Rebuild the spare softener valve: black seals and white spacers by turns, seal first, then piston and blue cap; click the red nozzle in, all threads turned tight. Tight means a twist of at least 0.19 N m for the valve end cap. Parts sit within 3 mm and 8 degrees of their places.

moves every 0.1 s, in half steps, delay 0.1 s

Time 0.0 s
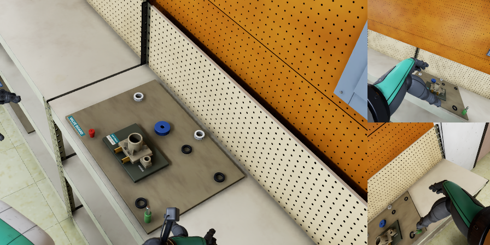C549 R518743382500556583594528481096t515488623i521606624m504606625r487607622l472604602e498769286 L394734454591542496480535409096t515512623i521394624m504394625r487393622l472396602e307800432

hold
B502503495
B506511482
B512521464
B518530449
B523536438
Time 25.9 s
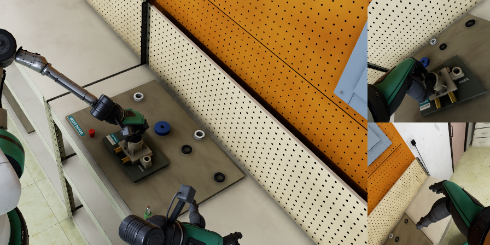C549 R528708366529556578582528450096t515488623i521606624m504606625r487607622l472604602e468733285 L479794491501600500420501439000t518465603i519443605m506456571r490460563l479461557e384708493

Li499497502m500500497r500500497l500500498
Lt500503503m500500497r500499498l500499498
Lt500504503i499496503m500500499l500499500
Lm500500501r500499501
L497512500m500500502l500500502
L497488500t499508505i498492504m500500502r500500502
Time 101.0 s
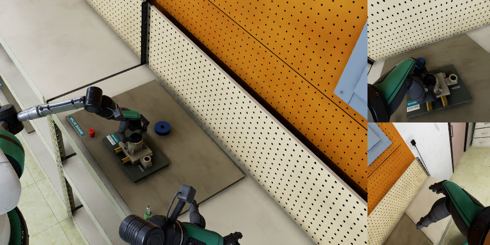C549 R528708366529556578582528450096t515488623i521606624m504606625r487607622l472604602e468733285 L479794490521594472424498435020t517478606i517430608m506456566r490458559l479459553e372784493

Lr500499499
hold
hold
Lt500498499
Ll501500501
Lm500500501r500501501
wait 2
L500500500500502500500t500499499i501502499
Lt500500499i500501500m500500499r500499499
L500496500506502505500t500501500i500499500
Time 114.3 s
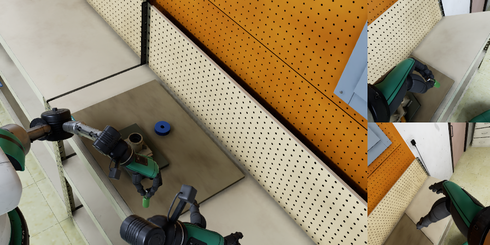C549 R528708366529556578582528450096t515488623i521606624m504606625r487607622l472604602e468733285 L491781433502599485401501488003t516462624i524444625m506442625r490458556l478459551e415778489

L475462603501480498500
L474468605503480500500
L475476606502478501500
L474482608500478500500
L474488611501480498500
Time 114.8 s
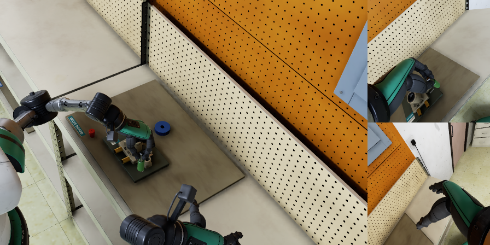C549 R528708366529556578582528450096t515488623i521606624m504606625r487607622l472604602e468733285 L485772459506599487404502471003t516462624i524444625m506442625r490457556l478458550e399770499

L475492606503484500500
L476500599503486500500
L480506584501490498500
L484510567500494500500
L488512547502496501500
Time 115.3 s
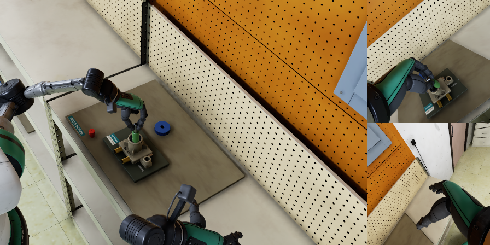C549 R528708366529556578582528450096t515488623i521606624m504606625r487607622l472604602e467733285 L479770485509599489409504458003t516462624i524444625m506442625r490457556l478458550e381766501

L493510528
L497508513
hold
L499500502
Lt499492498
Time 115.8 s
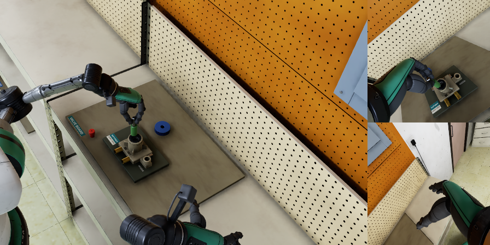C549 R528708366529556578582528450096t515488623i521606624m504606625r487607622l472604602e468733285 L477773492509599490410503457003t516462624i524444625m506442625r490457556l478458550e379771500

hold
hold
L500500497
L501502493498500499500
L503504490
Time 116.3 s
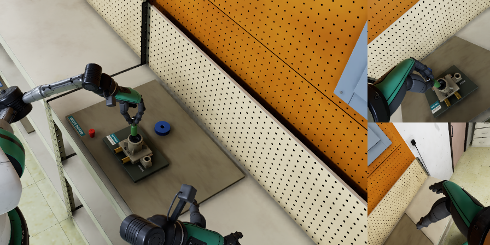C549 R528708366529556578582528450096t515488623i521606624m504606625r487607622l472604602e468733285 L477773492509599490410503457003t515462625i524445625m506442625r490457556l478458550e379771500

L503504490500500497500
L504504493
L502506494
L503510497
L503510500
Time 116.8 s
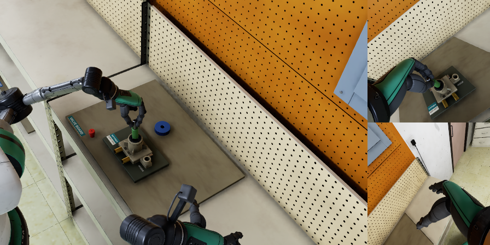C549 R528708366529556578582528450096t515488623i521606624m504606625r487607622l472604602e468733285 L478774490510599490410505457003t515462625i524445625m506442625r490457556l478458550e379772499

L502510501
L499510502
L500510500
L500510500
L500512500
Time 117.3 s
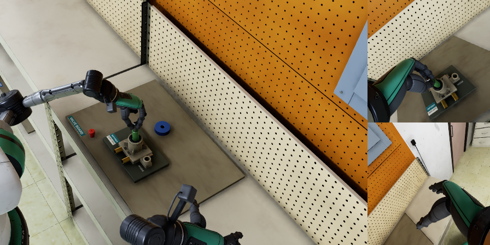C549 R528708366529556578582528450096t515488623i521606624m504606625r487607622l472604602e468733285 L478777490510599490410505457003t515462625i524445625m506442625r490457556l478458550e379774499

L498512499
L498510499
L500510500
L500510500
L500512500
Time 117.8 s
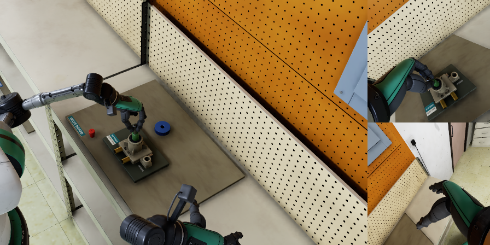C549 R528708366529556578582528450096t515488623i521606624m504606625r487607622l472604602e468733285 L478780490510599490410505457003t515462625i524445625m506442625r490457556l478458550e378776498

L500512500
L500510500
L500510500
L499512502
L499514502
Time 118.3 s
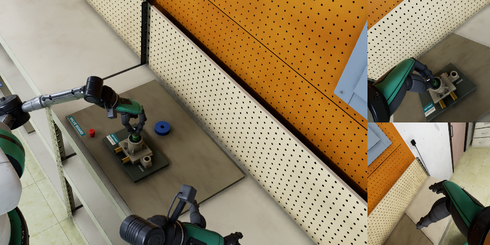C549 R528708366529556578582528450096t515488623i521606624m504606625r487607622l472604602e468733285 L478783490510599490410505457003t515462625i524445625m506442625r490457556l478458550e377778497

L500512500
L500496500
L499490502
hold
hold
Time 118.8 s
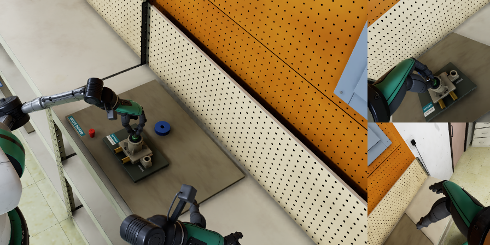C549 R528708366529556578582528450096t515488623i521606624m504606625r487607622l472604602e468733285 L478784490510599490410504457003t515462625i524444625m506442625r490457556l478458550e377778497

hold
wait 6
Lt500496499i500502500m500503499
L500498500498502499500t499500500i500501500m500501500
L500498500498504499500t500501500i500499500m500499500
L498498499500504500500t500502500i500498500m500498500
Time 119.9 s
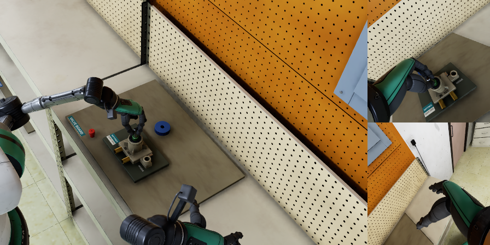C549 R528708366529556578582528450096t515488623i521606624m504606625r487607622l472604602e468733285 L478784490510599489410505458004t515463625i524444626m506442626r490457556l478458550e377778496

L497490500t500502500i500497500m500497500
L500480500t500503500i500497500m500497500
L500466500t500509499i500492499m500492499r500502504l500502503
L498460499t500513499i500487499m500487499l500501503
L497466500t500512500i500488500r500502507l501502506
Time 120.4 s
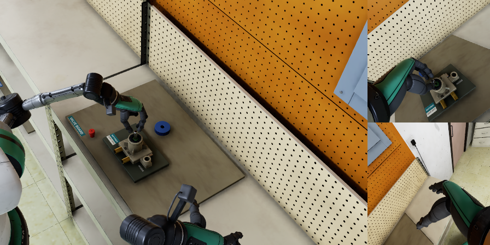C549 R528708366529556578582528450096t515488623i521606624m504606625r487607622l472604602e468733285 L478779490510599489409505459017t515469625i524438625m506435625r490458557l478459552e378776498

L500478500t500508500m500495500l501501503
L500490500r500500503
Lr500500502l500500502
Lr500500502
hold
L502498501t500502500i500497500m501497500r500500502l500500502
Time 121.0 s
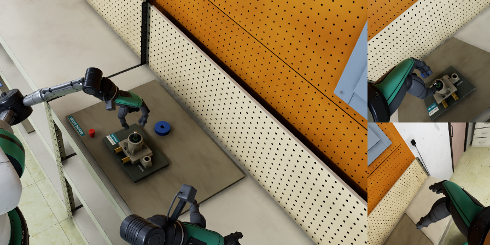C549 R528708366529556578582528450096t515488623i521606624m504606625r487607622l472604602e468733285 L478775490510599489409505459036t515479624i524428626m506428625r490459564l478460557e379773499

L508494509498502499500t500508500i500492500m501492500
L515490520497502497500t500513500i500487500m500487500
L529500537494504498500t500517500i500484500m500484500
L542514550491506498500t500513500i500487500m500487500l501501501
L553532561490510500500t500508500
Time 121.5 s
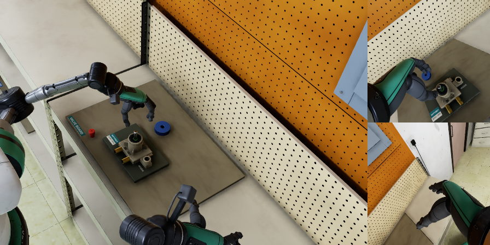C549 R528708366529556578582528450096t515488623i521606624m504606625r487607622l472604602e468733285 L482775496511598486408504461065t515493625i524413626m506413625r490459566l478460559e381771500

L560546569494514501500
L559562566505514504500
L557570557515514507500
L549574545522512508500
L537574533525510507500
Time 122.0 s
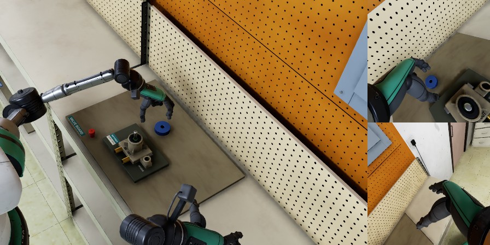C549 R528708366529556578582528449096t515488623i521606624m504606625r487607622l472604602e468733285 L496789513504599487404501471076t515499625i524408626m506408625r490459566l479461560e391771500

L525566523521506506500
L514554514515504504500
L506536508
L503522503
L502510501
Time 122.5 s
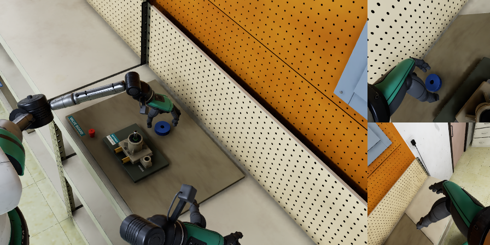C549 R528708366529556578582528450096t515488623i521606624m504606625r487607622l472604602e468733285 L501803518500600500403500476076t515499625i524408626m507408625r490459566l479461560e397775497

hold
hold
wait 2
L502504504
L502510507
L502520510
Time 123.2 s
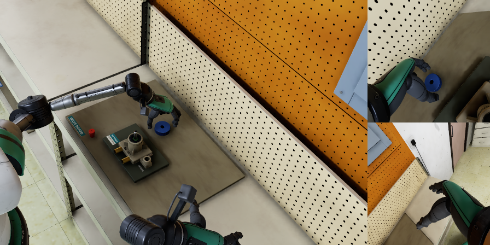C549 R528708366529556578582528450096t515488623i521606624m504606625r487607622l472604602e468733285 L501805519500600500403500475076t515499625i524408626m507408625r490459566l479461560e397775497

L502524507501500498500
L502520504
L500512503
hold
hold
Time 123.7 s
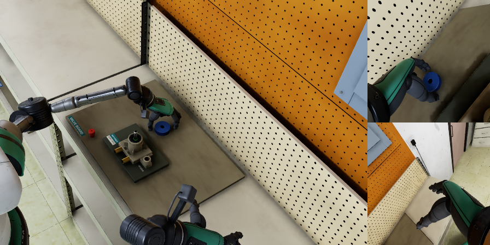C549 R528708366529556578582528450096t515488623i521606624m504606625r487607622l472604602e468733285 L501809520500600500403501475076t515499625i524408626m507408625r490459566l479461560e397777496

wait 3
Lt500496500i500504500m500505501
hold
Lm500505500
Lt500496500i500504500m500505500
Lt500496500i500504500m500505500
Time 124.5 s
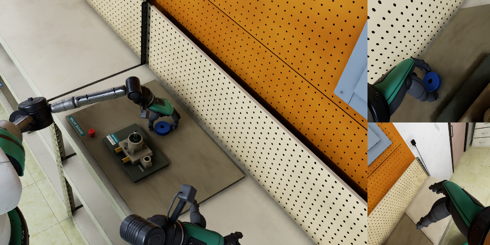C549 R528708366529556578582528450096t515488623i521606624m504606625r487607622l472604602e468733285 L501809520501600500403501475068t515495625i524411626m506412626r490459566l479461560e397777496

Li500504500m500505500
Lt500496500i500504500m500505500
Lt500496500i500504500m500505500
Lt500496500i500504500m500505500
Lt500496500i500505500m500502500
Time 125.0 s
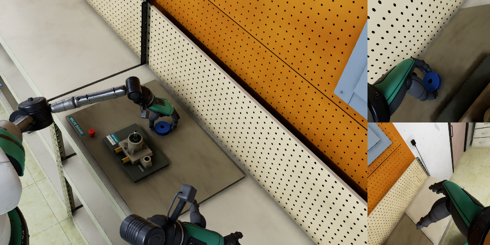C549 R528708366529556578582528450096t515488623i521606624m504606625r487607622l472604602e468733285 L501809520501600500403501475056t515490625i524417626m506420626r490459566l479461560e397777496

Lt500501500i500505500m500500499
Li500505500
Lt500497500i500501500m500502500
Lt501490499i499502499m500505499r500500498l500499498
Lt501484499i499504499m500507499r500500497l501500497
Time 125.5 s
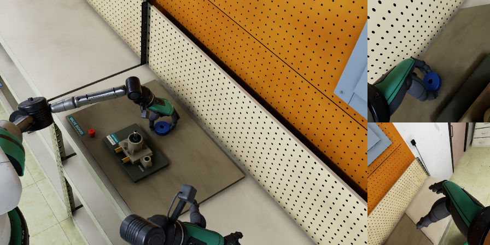C549 R528708366529556578582528450096t515488623i521606624m504606625r487607622l472604602e468733285 L501809520501600500403501475054t515491625i524422626m506421625r490459566l479461560e397777496

Lt501484498i499506499m500507498
L500494500t501484498i500508499m500509498r500500497l501500497
L500484500r500500497
L500474500t500485498l500500497
L500468500i499508499r500500497l500500498
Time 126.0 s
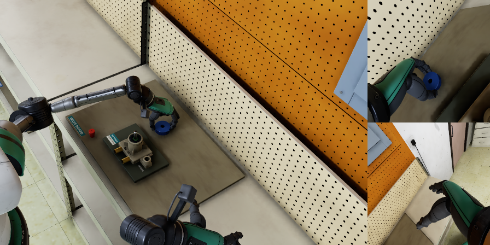C549 R528708366529556578582528450096t515488623i521606624m504606625r487607622l472604602e468733285 L501808520501600500403501475051t515488624i524422625m507422625r490459562l479461556e397776496

L500474500
Lr500499497l500499498
L498496499
hold
Lr499499498l500499499
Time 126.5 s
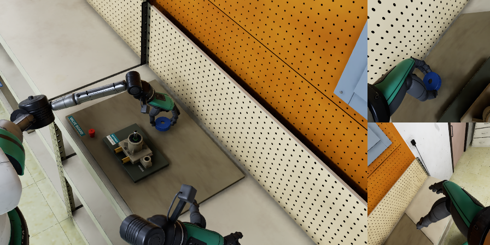C549 R528708366529556578582528450096t515488623i521606624m504606625r487607622l472604602e468733285 L501803520501600500403501475051t515488624i524422625m507422625r490459558l479460553e398775497

L500492500500498500500
L498478499500494500500
L494458492500488500500r500499499l500499499
L486442486500482500500
L475428474500470500500
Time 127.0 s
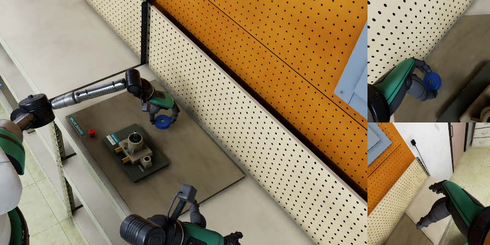C549 R528708366529556578582528450096t515488623i521606624m504606625r487607622l472604602e468733285 L501799519501600500404501471051t515488624i524422625m507422625r490458556l478459551e398774497

L462418461499456502500
L449420448500446503500
L441430436500442503500
L435448431499446502500
L436466433499454502500
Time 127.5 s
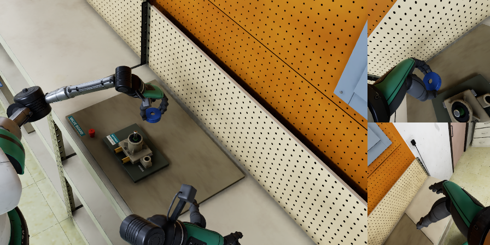C549 R528708366529556578582528450096t515488623i521606624m504606625r487607622l472604602e468733285 L491780508500600501422500437051t515488624i524422625m507422625r490457556l478458551e395769500

L443484440499466502500e485480509
L454500449499480502500e478470511
L467510465500490503500e476468511
L481514479e481476508
L492510491e485484506
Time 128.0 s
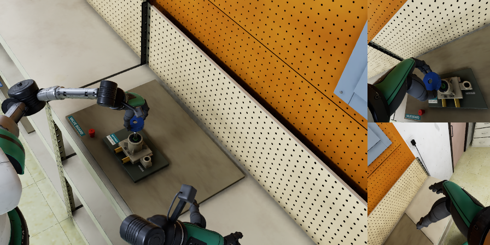C549 R528708366529556578582528450096t515488623i521606624m504606625r487607622l472604602e468733285 L478776494500600501442501419051t515488624i524422625m507422625r490457556l478458551e391763502

L497506497497500500500
hold
hold
hold
hold
L503500497
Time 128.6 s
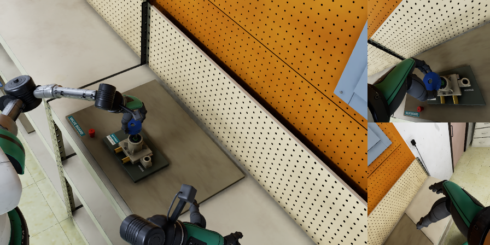C549 R528708366529556578582528450096t515488623i521606624m504606625r487607622l472604602e468733285 L477778493500600500442500418051t515488624i524422625m507422625r490457556l478458551e389761503

L505500494
L506502492
L506502492
L506504492
L505504494
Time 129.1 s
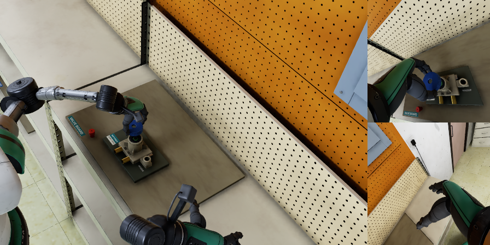C549 R528708366529556578582528450096t515488623i521606624m504606625r487607622l472604602e468733285 L478778491500600500442500418051t515488624i524422625m507422625r490457556l478458551e391762502

L504506498
L502508501t502485498
L500510503
L499510502
L499510502
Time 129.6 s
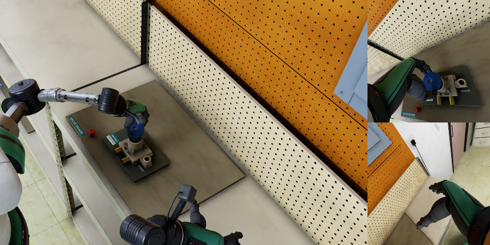C549 R528708366529556578582528450096t515488623i521606624m504606625r487607622l472604602e468733285 L479780491500600500442500418051t516488624i524422625m507422625r490457556l478458551e391763502

L500510500
L500510500
L500510500
L500510500
L498510499
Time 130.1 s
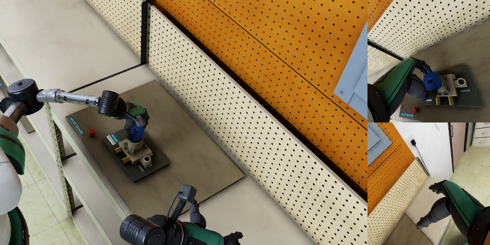C549 R528708366529556578582528450096t515488623i521606624m504606625r487607622l472604602e468733285 L479783491500600500442500418051t516488624i524422625m507422625r490457556l478458551e390763502

L498510499t500485498
L500510500501500498500
L500512500
L500512500
L500510500
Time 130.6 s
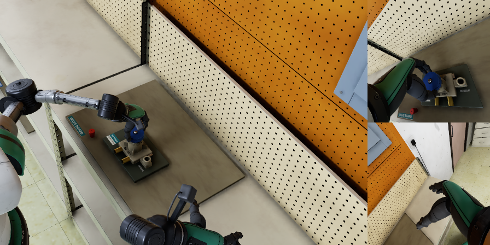C549 R528708366529556578582528450096t515488623i521606624m504606625r487607622l472604602e468733285 L479786491500600500442500418051t516488624i524422625m507422625r490457556l478458551e389763502

L500510500
L500510500
L500510500
L499510502
L500510500
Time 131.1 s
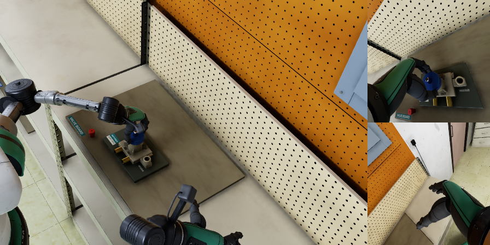C549 R528708366529556578582528450096t515488623i521606624m504606625r487607622l472604602e468733285 L479789491500600500442500418051t516488624i524422625m507422625r490457556l478458551e388764502

L500508500
hold
L500498500
hold
L500500500
